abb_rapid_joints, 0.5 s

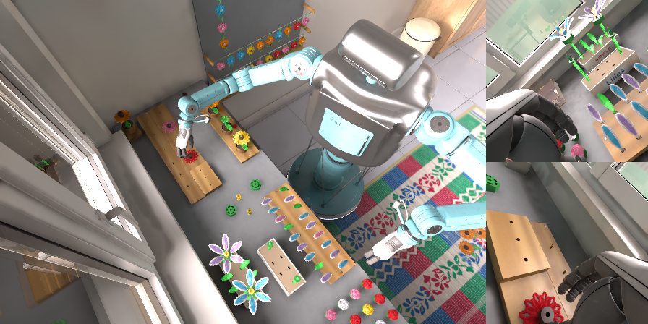R joints 24 52 4 74 68 -63 -31, 520 -534 65, -1 1 -100, 97 22 -1, 37, tips 15 21 124, 24 73 126, 7 73 125. L joints 78 81 -71 128 62 -58 39, 471 312 202, 0 0 -100, -97 25 0, 28, tips 15 -25 124, 24 -68 126, 6 -68 125. Torso joints 229. Base. Camera 880 120 1248, -35 -31 -88, -62 78 -3
T_ROB_R: MoveAbsJ [24.2,52.1,3.6,73.7,67.7,-63.4,-31.4], vmax, fine, tool0;
T_ROB_R: g_MoveTo 37.4;
T_ROB_R: Set_thumb [15.3,20.6,124.3];
T_ROB_R: Set_index [24.3,73.0,125.8];
T_ROB_R: Set_middle [6.9,72.9,125.4];
T_ROB_L: MoveAbsJ [77.8,81.2,-71.1,128.2,62.5,-58.2,38.8], vmax, fine, tool0;
T_ROB_L: g_MoveTo 27.8;
T_ROB_L: Set_thumb [15.1,-25.4,124.5];
T_ROB_L: Set_index [23.8,-68.0,125.6];
T_ROB_L: Set_middle [6.3,-68.5,125.3];
Set_torso [229.2];
Set_base [0.0,0.0,0.0];

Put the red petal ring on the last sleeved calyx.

T_ROB_R: MoveAbsJ [23.6,50.3,3.3,71.8,66.9,-60.5,-33.2], vmax, fine, tool0;
T_ROB_R: g_MoveTo 29.7;
T_ROB_R: Set_thumb [15.3,26.6,123.4];
T_ROB_R: Set_index [23.3,69.0,124.8];
T_ROB_R: Set_middle [5.9,69.9,124.4];
T_ROB_L: g_MoveTo 27.6;
T_ROB_L: Set_thumb [15.1,-24.9,124.6];
T_ROB_L: Set_index [23.7,-68.1,125.5];
T_ROB_L: Set_middle [6.3,-68.3,125.2];
Set_base [0.1,-0.1,0.0];
